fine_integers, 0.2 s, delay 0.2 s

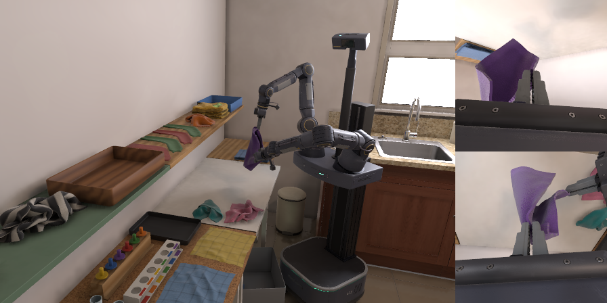R 354 -317 1141, 13 -9 -99, 57 82 0, 4. L 425 -226 967, -8 -81 -58, 100 -10 0, 3. Base. Camera 1532 1277 1670, -49 -81 -33, -86 51 1
35447,-31658,114126,8939,28577,-667,398,42478,-22635,96698,17413,15817,-8965,260,0,0,0

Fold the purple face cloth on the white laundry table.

36001,-32984,113205,5220,28734,-456,0,42662,-20267,98881,18960,16691,-7692,20,0,-12,3
